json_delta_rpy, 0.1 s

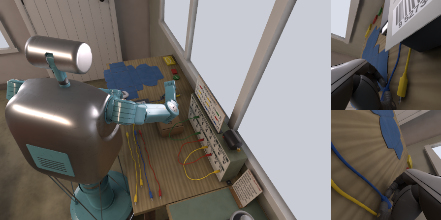R 672 -345 759, 21 -37 -91, 87 50 0, 3, tips 17 34 107, 18 59 108, 6 44 74. L 501 -9 760, 13 35 -93, -96 27 -4, 3, tips 18 -34 106, 18 -62 107, 6 -43 75. Base. Camera -452 -520 1800, 67 14 -73, 23 -97 3

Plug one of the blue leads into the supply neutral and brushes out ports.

{"right": {"grip": 0.00, "thumb": {"thumb_x": 1.1, "thumb_y": 7.4, "thumb_z": -3.8}, "index": {"index_x": 1.0, "index_y": -6.5, "index_z": -3.6}, "middle": {"middle_x": 0.1, "middle_y": -0.1, "middle_z": -3.2}}, "left": {"grip": 0.00, "thumb": {"thumb_x": 0.0, "thumb_y": 1.6, "thumb_z": 0.1}, "index": {"index_x": 1.0, "index_y": 0.6, "index_z": 0.5}}}
